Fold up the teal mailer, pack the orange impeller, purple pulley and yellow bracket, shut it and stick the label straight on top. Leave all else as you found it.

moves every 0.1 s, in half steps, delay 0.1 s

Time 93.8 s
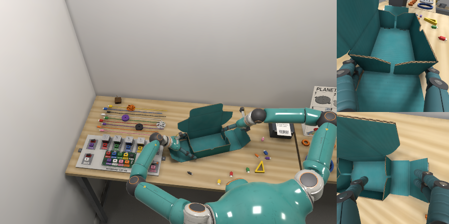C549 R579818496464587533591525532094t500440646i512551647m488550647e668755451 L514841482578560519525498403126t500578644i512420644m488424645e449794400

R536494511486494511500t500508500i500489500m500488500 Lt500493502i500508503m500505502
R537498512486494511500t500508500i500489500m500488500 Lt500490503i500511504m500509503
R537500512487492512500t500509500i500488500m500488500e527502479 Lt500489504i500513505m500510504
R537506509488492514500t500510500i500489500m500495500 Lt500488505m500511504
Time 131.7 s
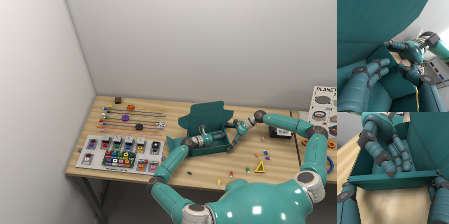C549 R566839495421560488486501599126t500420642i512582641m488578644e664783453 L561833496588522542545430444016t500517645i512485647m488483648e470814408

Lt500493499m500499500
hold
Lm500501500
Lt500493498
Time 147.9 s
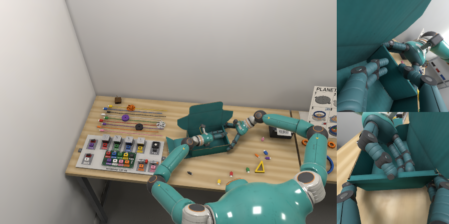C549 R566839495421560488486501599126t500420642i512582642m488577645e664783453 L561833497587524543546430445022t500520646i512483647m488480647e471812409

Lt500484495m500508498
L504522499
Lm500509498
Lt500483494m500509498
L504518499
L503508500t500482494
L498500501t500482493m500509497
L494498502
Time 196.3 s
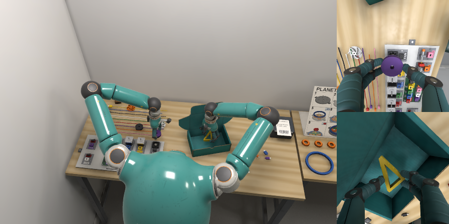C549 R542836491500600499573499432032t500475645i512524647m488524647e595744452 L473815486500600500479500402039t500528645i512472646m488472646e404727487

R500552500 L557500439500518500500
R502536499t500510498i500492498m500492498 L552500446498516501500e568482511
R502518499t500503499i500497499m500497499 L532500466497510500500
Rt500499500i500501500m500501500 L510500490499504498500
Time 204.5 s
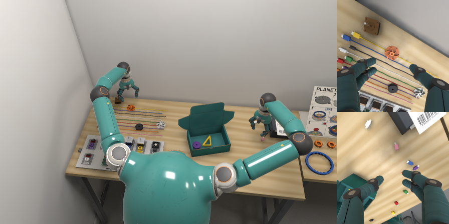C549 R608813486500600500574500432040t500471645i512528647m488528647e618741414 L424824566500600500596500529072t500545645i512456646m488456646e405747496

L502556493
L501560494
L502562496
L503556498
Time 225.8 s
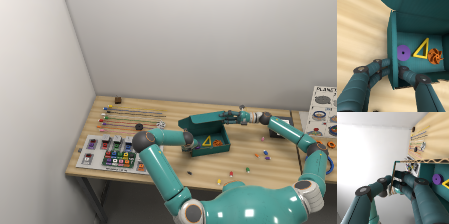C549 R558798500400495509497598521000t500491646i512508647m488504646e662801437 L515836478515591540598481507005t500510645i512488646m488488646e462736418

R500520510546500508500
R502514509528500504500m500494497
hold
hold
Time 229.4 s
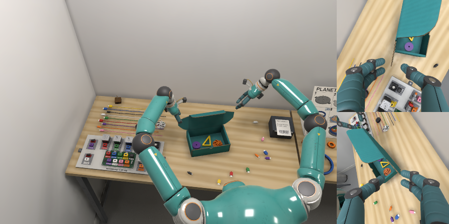C549 R582788513448586499537523590034t500474645i512525647m488525647e645753449 L498797501528595515529507404034t500526645i512475646m488475647e461742420

R486528498528458474500e478488504
R486536498528456477500e484492502
R485534496527460479500
R490522497516476488500
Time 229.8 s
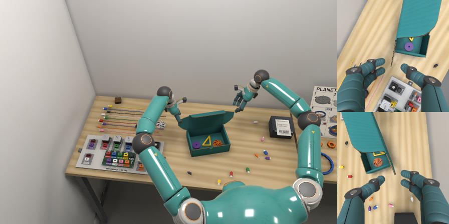C549 R579795512466594504508498600034t500474645i512525647m488525647e642751450 L499797501528595515529507405034t500526645i512475647m488475647e461742420

R499508498505492496500
hold
hold
hold
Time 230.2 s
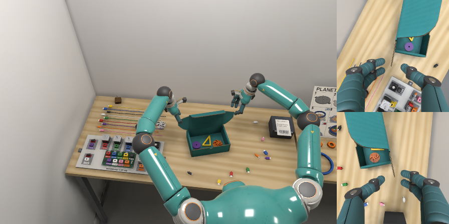C549 R579797512468595507501493600034t500474645i512525647m488525647e642752450 L499797501528595515529507405034t500526645i512475646m488475647e461742420

hold
R494516502t500505500i500494500m500495500 L504516502t500495500i500505500m500505500
R488528504 L507528502500498500500
R490522503499498498500t500505500m500495500 L505524504m500505500
R496506501t500505500i500494500m500495500 L501506502t500495500i500505500m500505500e491524502
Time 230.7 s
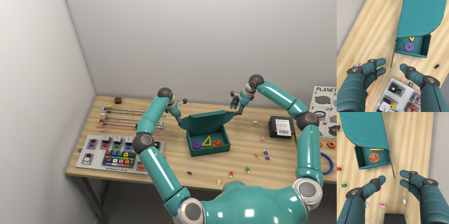C549 R577800513469595506501493600026t500478645i512521647m488521647e641753451 L499801501528595515530506405026t500522645i512479647m488479647e461744421

R500500500500500500500t500502499i500498499m500499499 Lt500496500i500505500m500504500e488538504
Rt500506498i500495498m500495498 Lt500497499i500503499m500502499e488540504
Rt500502500i500498500m500498500 Lt500498500i500502500m500502500e492538506
Rt500506499i500495499m500495499 Lt500496499i500503499m500503499e495538506
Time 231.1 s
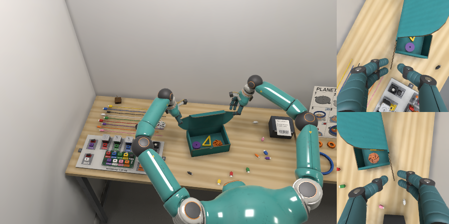C549 R577800513469595506500494600019t500481645i512517646m488518646e640753451 L499801501528595515530507405018t500518645i512483646m488483646e459750421

Rt500509497i500493498m500493498 L500496503t500500501i500501501m500501501e496536505
Rt500500501i500499500m500500501 Lt500497499i500503499m500503499e499538506
Rt500496501i500503501 L500502500t500501501i500499501m500499501e499540506
Le501536504
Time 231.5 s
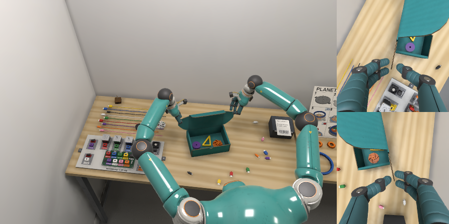C549 R577801513469595506500494600006t500489643i512511645m488512645e640754451 L499802501528595515530506405015t500516645i512485646m488485646e459758423

Rt500497501 Le505540506
Lt500501500e508538507
R497504500t500504501i500496501m500495500 L500504500t500495500i500506500m500506500e509536506
R493518500i500496500 L504520502e507530502
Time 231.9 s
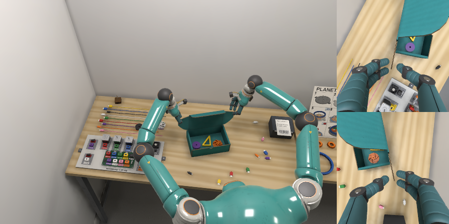C549 R577801513469595506500494600016t500483645i512516646m488516647e640754451 L500801501528595515530506405016t500517646i512484647m488484647e460768425

R490532503t500505500i500495500m500494500 L508530504t500495500
R488536504t500506500i500494500m500494500 L509534506t500495500i500506500m500506500
R490528503t500506500i500495500m500494500 L509526506t500495500i500506500m500506500
R494514499t500505500i500495500m500494500 L504514502t500495500i500506500m500506500
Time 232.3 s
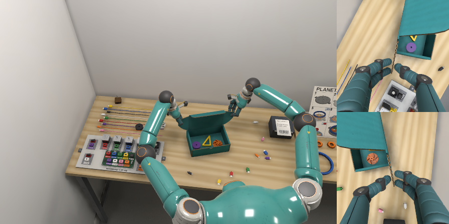C549 R575807513469595506500494600004t500489646i512510647m488509647e639757452 L501807502528595515530506405003t500511646i512491647m488490647e461772425

Rt500502499i500499499m500498499 Lt500498499i500502499m500503499
Rt500506497i500496498m500494497 L500504500t500494496i500504497m500506496
Rt500510495i500493497m500490495 Lt500489494i500508495m500510494
Rt500513494i500491496m500489495 Lt500488494i500509496m500511495
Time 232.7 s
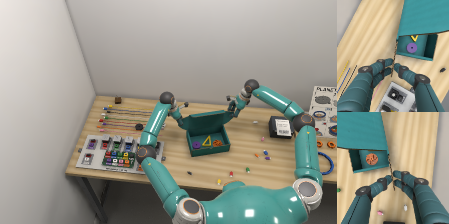C549 R574808513469595506500494600000t500491645i512507646m488508647e639757452 L501808502528595515529506405000t500509645i512494646m488492647e461772425

R500500500500506500500t500512494m500489495 L500502497499492498500m500510496
R500502493497524500500t500512494m500488495 L503502490497474500500i500508497
R499502486494542499500 L505502486496458501500
R498502481494548499500 L507502482494452499500
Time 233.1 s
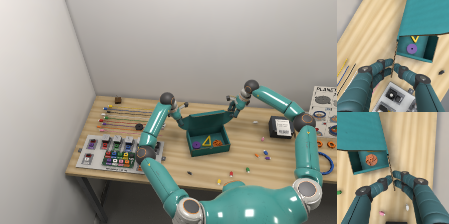C549 R574808512470595508512495599000t500492645i512506646m488508647e641756451 L502808501526595517541505409000t500508645i512494646m488492647e459773424

R498502481494548499500 L507502482493450498500
R496502481491548502500 L510502483491452494500
R494502482488548504500 L512502483491452492500i500506498m500512495
R493504480488548507500i500494498 L515504484490452490500
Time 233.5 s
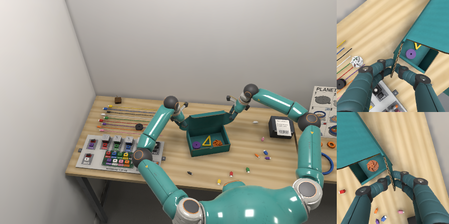C549 R574808508473595513546501589000t500492645i512505645m488509647e644753450 L503809497522595521571499430000t500508645i512495646m488491647e456773422

R490504480486548508500 L515504484488452487500
R490506480486546511500 L517504482488454484500
R488506481485546514500 L516506485491456482500
R487506482484544519500e520498493 L519506488493456478500
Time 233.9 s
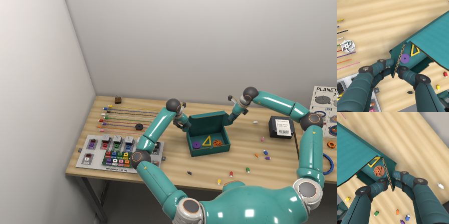C549 R572808503471595513573513567000t500491645i512505645m488509647e647753449 L507809493524595521590487459000t500509645i512495646m488491647e454775420

R484508482485542524500 L522506489492458473500
R482508483487540525500 L522506489494460469500
R482510483491540527500 L523508490500460470500
R482512483497538530500 L523510490505462471500
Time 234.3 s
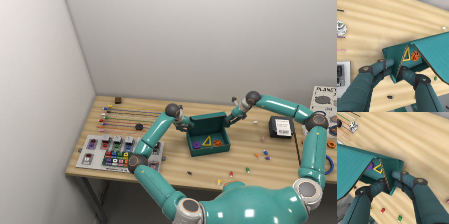C549 R568809500459590515586533539000t500490646i512505645m488508647e653754446 L511810491535590527594467489000t500510645i512495646m488492647e449780416

R484518482506534531500 L522514489514466472500i500504498
R488526477519524528500i500495498m500489495 L520522483526476478500
R492534473530512523500 L516528475535488486500
R497540472538500514500 L512534473540500497500
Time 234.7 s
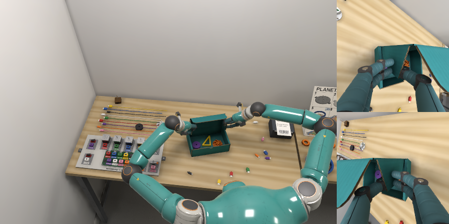C549 R566812495447578534585547524001t500488646i512506645m488507646e663755441 L515813487540578548588453502001t500511646i512494645m488492646e441788405

R498542474542490509500e534552485 L509538476544508505500
R499544476541486504500e534574485 L506540478540512507500
R500540480535486503500t500516493m500490496 L506536481535512506500
R497528490520490503500 L506522488521510504500t500485493i500507498m500510496
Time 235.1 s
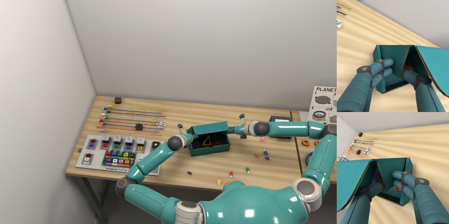C549 R566818490443564551582541540002t500489646i512507645m488507646e668764439 L516819483539564566590459487002t500511646i512493646m488492646e437794397

hold
hold
hold
hold
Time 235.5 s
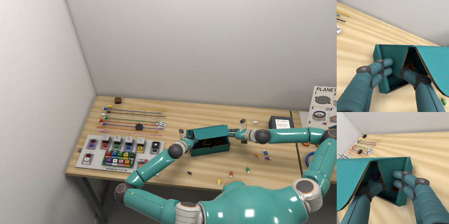C549 R566821489441559555581537546002t500489646i512508645m488508646e670769438 L516822481539559571591464480002t500511646i512492646m488492647e436797393

R496508501503496500500t500509496i500496499m500494498
R498510501507496500500t500501500i500499500m500499500
R500510500510496500500t500499500i500501500m500501500
R501508502512498499500t500497500i500503500m500503500
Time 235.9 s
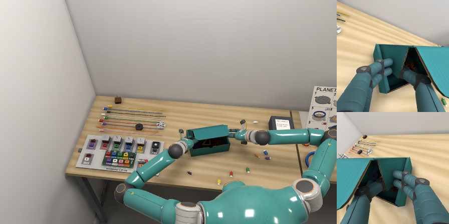C549 R567821489441556558581534549004t500487647i512508646m488508646e671771437 L516822481539559571591463481002t500511646i512492646m488492647e436798393

R504510502510498497500t500497499i500504500m500505500
R504506502510498497500t500494499i500508500m500509500
R504502492t500490500i500515501m500515500 L503502500
R504500479t500497500i500509501m500509500
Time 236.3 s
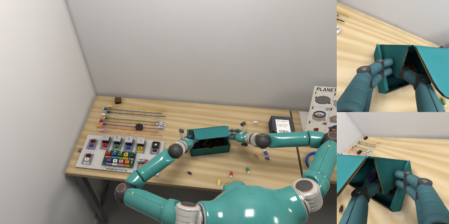C549 R567822488442554561581529551018t500481646i512516646m488516646e672774436 L517822481540559570591463480000t500510645i512494646m488492647e437797393

R510498470492500503500t500494500i500510501m500508500
R515498466484500505500i500503500m500503500 Li500505498
R520498467474500505500m500501500e516458485
R525498471467498503500t500496500i500502500m500503500e515444484
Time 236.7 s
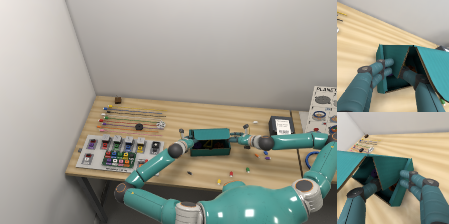C549 R570822482441557557580535548030t500476646i512523646m488523646e675772434 L517822481540559570590463479000t500510645i512494646m488492647e436797393

R537494482467494500500t500496500i500504500m500504500
R548492494472490499500t500497499 Li500504499m500511495
R551484504472496499500e515432471 Lt500485493i500501500
R548468514466510498500t500507498i500501500
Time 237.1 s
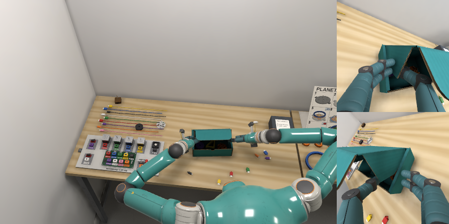C549 R579820478439569538578547540044t500466646i512527646m488527647e679756428 L518822481541559570590463479000t500511646i512496645m488493646e437798394

R529454515460524497500
R501456512458534494500
R483458510460540493500t500501500
R477458510461544492500
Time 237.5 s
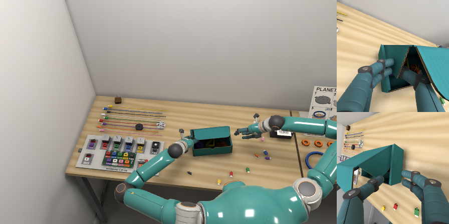C549 R582811481447579530584553511038t500472645i512527646m488527647e678750428 L517822481541559570590463479000t500510646i512495646m488492646e436797393

R480458510461544492500e450468533
R480458510461544492500e447464530
R478460511461544492500
R474460512463544491500
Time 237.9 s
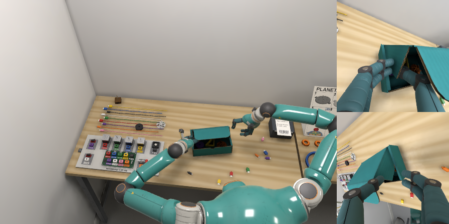C549 R578802483460589520583545468038t500472645i512527646m488527647e667743435 L517822481541559570590462479000t500510646i512495646m488492646e436797393

R469466509463544488500m500499500
R460472507465542487500t500504499i500497499m500496499
R452480506465542484500t500501500i500499500m500499500
R442488506464542479500t500505499i500496499m500496499
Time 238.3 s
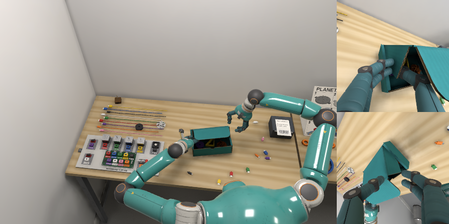C549 R570795484472596505570523432035t500474645i512526646m488525646e652738442 L517822481541559570590463479000t500510646i512495646m488492646e436797393

R435494507465540477500t500500501i500500501m500500501
R431498505465540477500t500505499i500496499m500496499
R435498504468540477500t500498501i500500501m500501501 Lt500485492
R442498506472536479500
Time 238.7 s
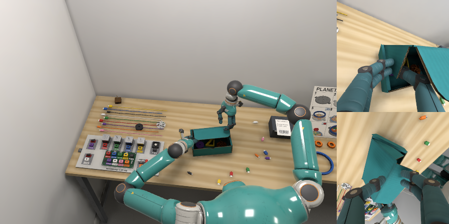C549 R555794484489597481543487410030t500477645i512524646m488523646e619738449 L517822481541559570590462479000t500510645i512495646m488492646e436797393

R446496505473532481500
R455506504478524484500m500501500
R468516504484518489500
R476520505488516491500
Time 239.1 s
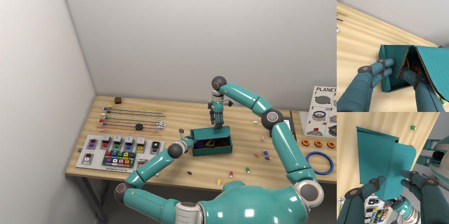C549 R545795485495594465522467408034t500474645i512525647m488525647e596746448 L517822481541559570590462479000t500510645i512494646m488492646e436797393

R480520503490514493500
R484514499492508496500
hold
hold
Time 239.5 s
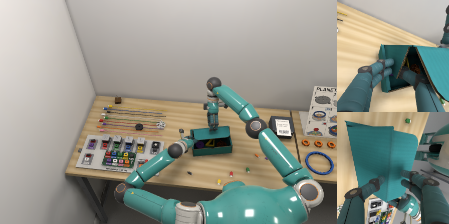C549 R542798484496592460515461409034t500474645i512525647m488525647e583754444 L517822481541559570590462479000t500510645i512494646m488492646e436797393

hold
hold
hold
R498516501 L497504500504500502500t500492496i500501500m500506498
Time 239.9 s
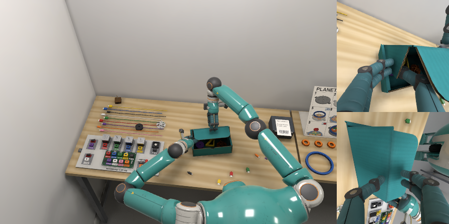C549 R542798484496592460515461409034t500474645i512525647m488525647e583754444 L517822481541559570590462479000t500510645i512494646m488492646e436797393

R501530502 L497504500508500504500t500499500i500501500m500501500
R501524502 L497506500509500506500t500501500i500499500m500499500
L494504499509500506500t500502500i500497500m500497500
L492504499509498506500t500502499i500495500m500495500
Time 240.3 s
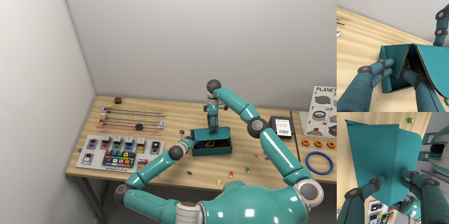C549 R543802485496592460515461409034t500474645i512525647m488525647e586755446 L517822481539556573592467477003t500513646i512494646m488491646e436799392

L493502498509498506500t500506499i500491500m500492500
L499500488t500512499i500487501m500488500
L502500479t500506500i500494501m500496500
L500498470495502496500t500507500i500491501m500493500
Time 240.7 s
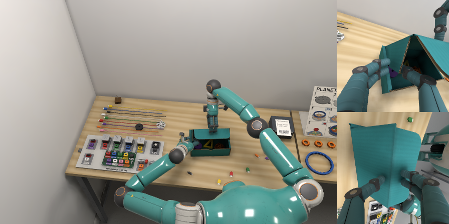C549 R542802485496592460515461409034t500474645i512525647m488525647e586755446 L516823479537554576593471476022t500522645i512483646m488481646e435801389

Ri500500499 L498498464486502491500t500503500
L493496460476500488500t500502500
L484496462469500486500t500503500i500495500m500496500
L464492469466506488500t500504500i500495500m500495500
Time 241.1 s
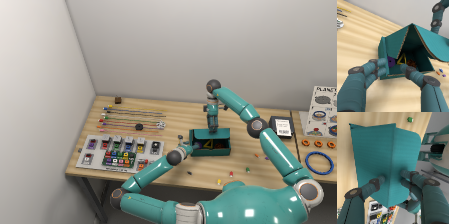C549 R542802485496592460515461409034t500474645i512525646m488525647e586755446 L515822471541561568590461481029t500524645i512478647m488478646e433797386

L444490482468510491500
L438486514468508491500t500503500i500496500m500496500
Ri500500501 L442488546465504494500
L456496574468502497500
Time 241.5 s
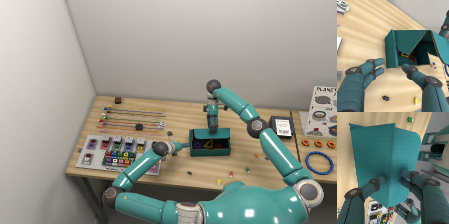C549 R542802485496592460515461409034t500474645i512525646m488525647e586755446 L503820470548572550586451487038t500528645i512473647m488473647e428784382

L469504589469502499500
L478510594470500500500
L484512595473500501500
L500516593481502504500
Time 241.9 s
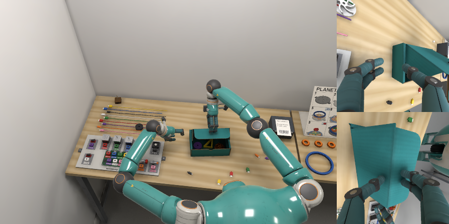C549 R542802485496592460515461409034t500474645i512525647m488525647e586755446 L496821492550581530585448499040t500529645i512472647m488472647e441785405

L519520591489504508500
L542524581498508511500
L560526570507510512500i500501500
L572528556507508512500t500496499i500504499m500503499
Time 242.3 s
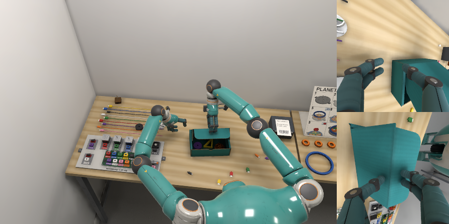C549 R542802485496592460515461409034t500474645i512525647m488525647e586755446 L502825507547585523588452497040t500529645i512472647m488472647e455784420

L581526544504508512500t500498500i500502500m500502500
L589524528498508511500t500496499i500504499m500504499
L592524516493508510500t500501500i500499500m500500501
L586522505490506507500i500499500
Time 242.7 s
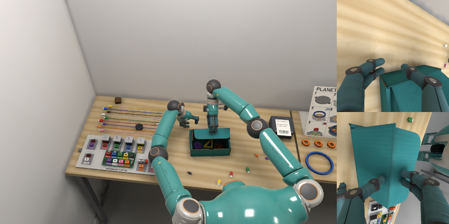C549 R542802485496592460515461409034t500474645i512525647m488525647e586755446 L523831516541589519591460490034t500526645i512475646m488475646e479782433

L573518497492504506500
L545516486495502504500t500501501
L520512477498502501500
Ri500499499 L504508482
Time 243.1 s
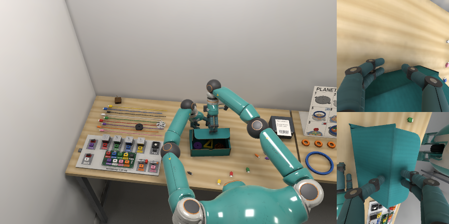C549 R543802485496592460515461409034t500474645i512525647m488525647e586755446 L534835514539591515592463489037t500528645i512474646m488474647e488782435

hold
hold
hold
hold
R502500499510506500500t500499500i500501500m500501500 L508500497500506500500
